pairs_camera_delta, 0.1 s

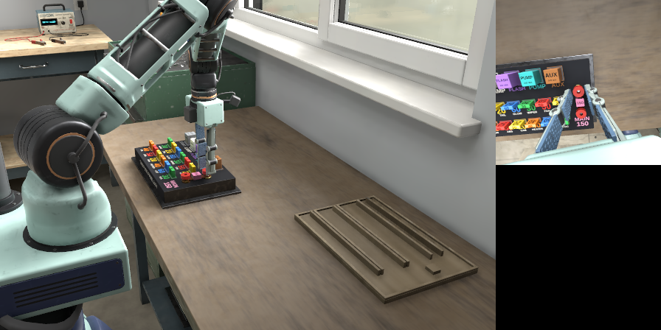R -110 -3 1359, 0 91 42, 55 35 -76, 31. Base. Camera 645, 0 -91 -41

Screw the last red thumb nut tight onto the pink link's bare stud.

rotation rx=+0.0 ry=-8.7 rz=-3.9 grip=-9 | base forward=+0 left=+0 turn_left=+0.0
